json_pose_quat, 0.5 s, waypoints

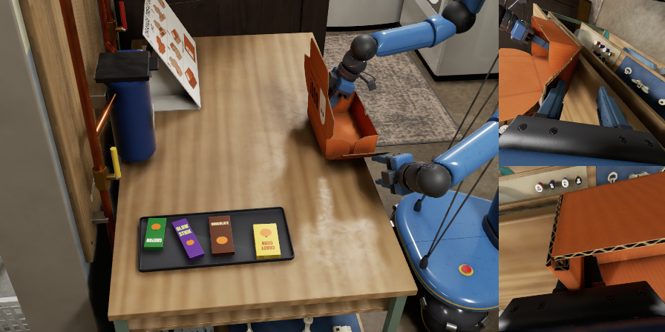R 573 -109 801, 43 1 -90, -3 100 0, 13. L 503 230 835, 22 -82 -53, -14 51 -85, 52. Base. Camera 992 1335 1822, -10 -76 -65, -99 12 1
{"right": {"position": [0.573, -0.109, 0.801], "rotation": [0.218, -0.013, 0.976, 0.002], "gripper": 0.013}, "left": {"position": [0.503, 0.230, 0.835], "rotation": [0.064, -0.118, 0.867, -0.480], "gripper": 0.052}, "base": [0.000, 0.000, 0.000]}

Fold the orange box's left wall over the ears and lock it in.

{"right": {"position": [0.573, -0.109, 0.796], "rotation": [0.224, -0.013, 0.975, 0.003], "gripper": 0.004}, "left": {"position": [0.545, 0.245, 0.824], "rotation": [0.048, -0.086, 0.875, -0.474]}}
